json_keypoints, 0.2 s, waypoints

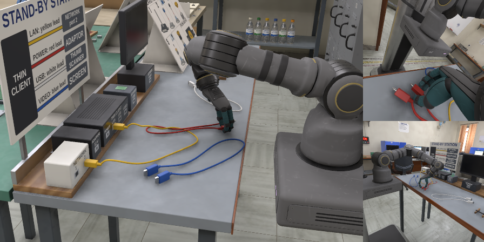R 311 -194 13, -15 -9 -98, -51 86 0, 22, tips 13 22 104, 18 57 105, 4 56 105. Base. Camera 253 924 552, 14 -89 -43, -99 -17 2
{"arm": {"points": [329.2, -183.5, 131.4, 322.0, -212.0, 13.2, 300.4, -175.7, 13.3], "thumb": [12.7, 21.7, 104.0], "index": [18.0, 57.1, 105.0], "middle": [3.5, 55.9, 104.6]}, "base": [0.0, 0.0, 0.000]}

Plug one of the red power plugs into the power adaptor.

{"arm": {"points": [327.9, -184.5, 130.1, 320.8, -213.8, 12.0, 298.8, -177.0, 12.0], "thumb": [13.0, 21.5, 104.0], "index": [18.0, 57.2, 105.0], "middle": [3.6, 57.2, 105.8]}, "base": [-0.1, 0.0, 0.000]}
